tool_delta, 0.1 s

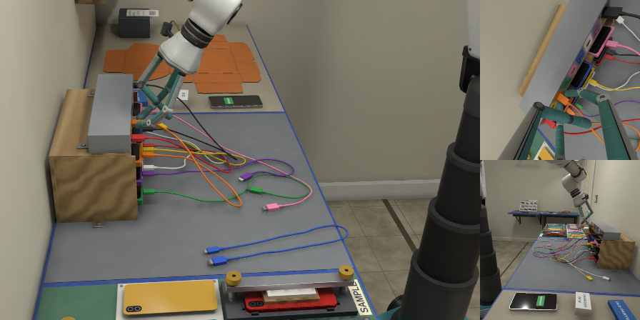R -181 558 1112, -55 83 -3, 83 55 8, 46, tips 0 53 154, 15 9 200, -15 9 200. Base. Camera 1596, 3 50 86, 100 -5 0

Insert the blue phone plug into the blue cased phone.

R501506481500500500499t500500500i500500500m500500500 B500500500
